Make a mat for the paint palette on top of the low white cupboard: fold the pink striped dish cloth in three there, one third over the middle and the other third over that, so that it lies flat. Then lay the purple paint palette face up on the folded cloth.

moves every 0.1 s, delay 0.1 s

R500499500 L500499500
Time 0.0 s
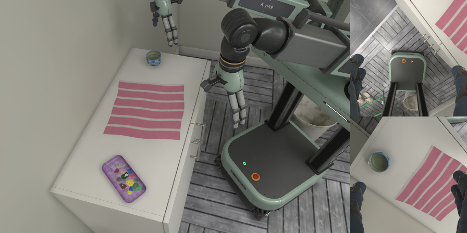C553 R488648470500600500551500414126t500425646i512574647m488574647e512595470 L533636366500600500449500586126t500575645i512426647m488426647e556584371

R500501499 L500501500
R500507499e500508500 L500507500e500508500
R501515499e500516500 L501516499e501517499
R501524500e500525500 L501525499e501526499
R500530500e501531500 L501531499e501531500
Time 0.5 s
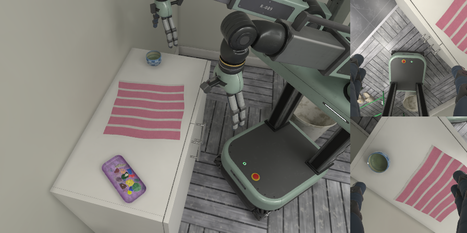C553 R488652470500600500551500414126t500425646i512574647m488574647e512599470 L533640366500600500449500586126t500575645i512426647m488426647e556589371

R500534500e500534500 L500534500e500534500
R500533500e500533500 L500532500e500533500
R500531499e500531500 L500530500e500531500
R500530499e500531500 L500530500e500530500
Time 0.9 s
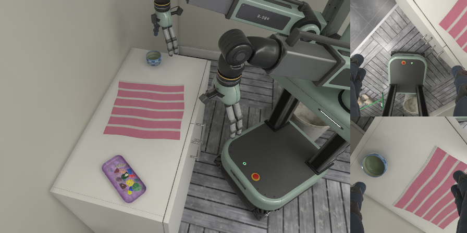C553 R488663470500600500551500414126t500425646i512574647m488574647e512610470 L533651366500600500449500586126t500575645i512426647m488426647e556600371

R500528499e500529500 L500528500e500529500
R501528500e500529500 L500528500e500529500
R501525500e500527500 L501526500e500527500
R501520500e500522500 L501520499e500522500
